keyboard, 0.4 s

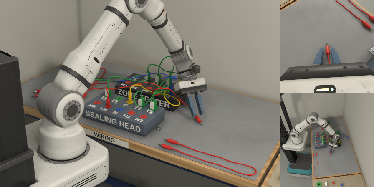R 226 769 1448, 26 79 -56, -90 -1 -43, 23. Base. Camera 805, 1 43 90, 100 -2 0

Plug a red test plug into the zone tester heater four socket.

> d2 f9 s4
